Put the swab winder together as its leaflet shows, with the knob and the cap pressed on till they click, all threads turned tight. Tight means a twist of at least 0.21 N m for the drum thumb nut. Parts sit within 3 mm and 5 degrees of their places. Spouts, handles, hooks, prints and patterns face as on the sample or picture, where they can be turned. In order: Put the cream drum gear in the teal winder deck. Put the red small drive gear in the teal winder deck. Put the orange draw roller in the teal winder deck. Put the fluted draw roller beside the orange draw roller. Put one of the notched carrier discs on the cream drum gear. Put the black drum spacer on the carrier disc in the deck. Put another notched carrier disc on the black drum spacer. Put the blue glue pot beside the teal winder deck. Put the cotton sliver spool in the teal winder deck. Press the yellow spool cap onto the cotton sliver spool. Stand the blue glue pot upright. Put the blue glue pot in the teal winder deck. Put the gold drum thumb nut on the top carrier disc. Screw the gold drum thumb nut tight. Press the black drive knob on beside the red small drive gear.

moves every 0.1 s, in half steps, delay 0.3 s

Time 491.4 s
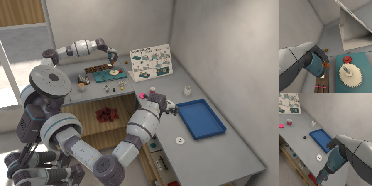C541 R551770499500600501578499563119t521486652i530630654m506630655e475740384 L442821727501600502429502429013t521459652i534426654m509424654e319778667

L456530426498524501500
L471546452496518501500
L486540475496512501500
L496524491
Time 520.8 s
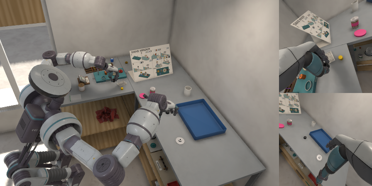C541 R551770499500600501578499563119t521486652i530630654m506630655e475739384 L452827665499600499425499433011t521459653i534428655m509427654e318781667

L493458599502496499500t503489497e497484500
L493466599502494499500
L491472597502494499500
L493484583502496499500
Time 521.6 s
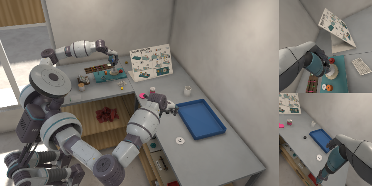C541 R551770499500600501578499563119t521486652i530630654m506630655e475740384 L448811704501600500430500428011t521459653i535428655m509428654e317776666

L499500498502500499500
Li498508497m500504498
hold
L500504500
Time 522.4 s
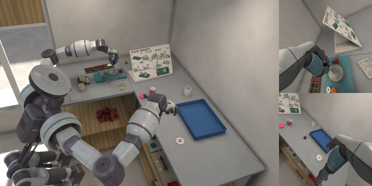C541 R551770499500600501578499563119t521486652i530630654m506630655e475740384 L448813710501600501431501428011t521459653i534428655m509428654e317777667

L500510500e497496500
L500510500
L500508500
L500510500
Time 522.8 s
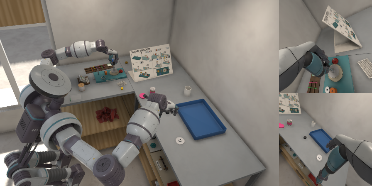C541 R551770499500600501578499563119t521486652i530630654m506630655e475740384 L448815710502600500431502427011t521459653i534428655m509428654e317778666

L500510500
L500508500
hold
hold
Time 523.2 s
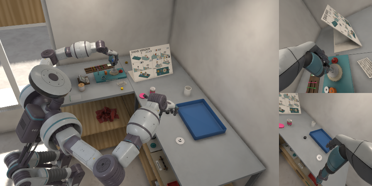C541 R551770499500600501578499563119t521486652i530630654m506630655e475740384 L448817710502600500431502427011t521459653i534428655m509428654e316778666

hold
L500514500
L500528500
L500538500
L500538500
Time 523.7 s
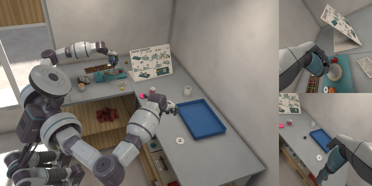C541 R551770499500600501578499563119t521486652i530630654m506630655e475740384 L448818710502600500431502427011t521459653i534428655m509428654e316778666

L500536500
L500528500t503492498i498506498m500503499
L499516498t501497499i499502499m500501499
Lt500501500i500499500m500499500
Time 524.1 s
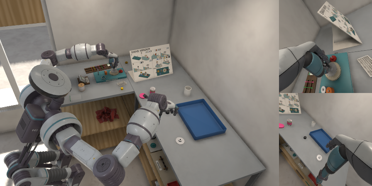C541 R551770499500600501578499563119t521486652i530630654m506630655e475740384 L448824709502600500431501427011t521459653i534428655m509428654e316781666

hold
Lt500501500m500499500
Lt500501500i500499500m500499500
Lt500503500i500497500m500497500
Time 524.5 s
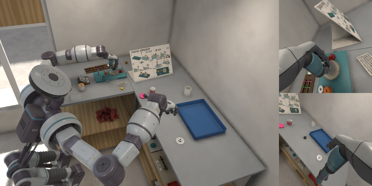C541 R551770499500600501578499563119t521486652i530630654m506630655e475740384 L448828709502600500431502427013t521460653i534427655m509427654e315782666

Lt500504500i500496500m500495500
Lt500503500
Lt500501500i500496500
Lt500499500
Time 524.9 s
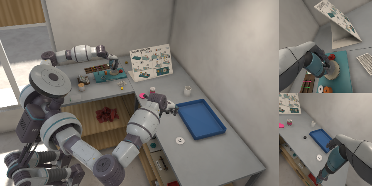C541 R551770499500600501578499563119t521486652i530630654m506630655e475740384 L448828709502600500431502427016t521461653i534425655m509425654e315782666

Li499499499
hold
hold
hold
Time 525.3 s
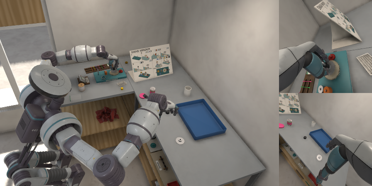C541 R551770499500600501578499563119t521486652i530630654m506630655e475740384 L448828709502600500431502427023t521464653i534421655m509421654e315782666

L500478500
L500454500e503478500
L503432498
L510430490500504500500
L526444468498508501500
L546460445500510503500
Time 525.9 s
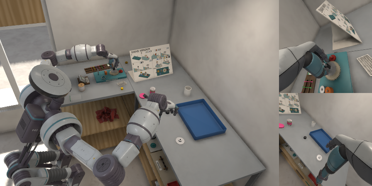C541 R551770499500600500578499563119t521486652i530630654m506630655e475740384 L448824709502600500431502427022t521463653i533421654m509421654e316781666

L561480425500512503500e550484502
L568490418500514503500e557488502
L567498416500512503500e551492501
L564506419498512501500e556498500
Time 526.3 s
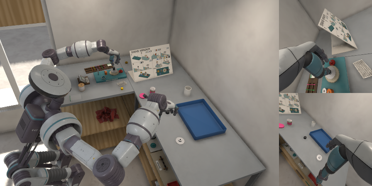C541 R550770499500600500578499563119t521486652i530630654m506630655e475739384 L452812703501600500428501430022t521463653i533421654m509421654e320777667

L555506433500510500500
L541504451500508500500
L521506474
hold
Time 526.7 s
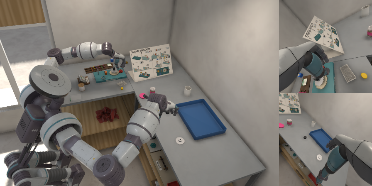C541 R551771499500600500578500563119t521486652i530630654m506630655e475740384 L466812687499600500422499437022t521463653i533421654m509421654e332775667

L500500500
hold
B500499499
B500495494
